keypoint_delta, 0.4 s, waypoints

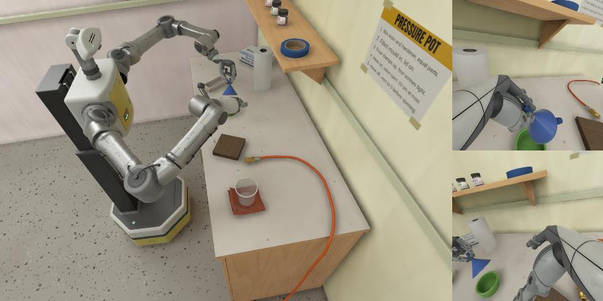R -37 748 906, -7 71 70, 99 0 10, 104, tips 9 -10 133, 25 108 136, 7 112 135, -11 44 71. L -39 807 1169, 8 73 -68, -99 0 -12, 0, tips 18 -45 133, 27 -61 136, 6 -54 133, -11 -47 60. Camera 984, -5 76 65, 100 7 0

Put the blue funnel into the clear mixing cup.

R500524516496442541496442542t500500500i500504498m500500500r500500499 L493504507504440455504440455t502483493i496513495m500505497r500501500
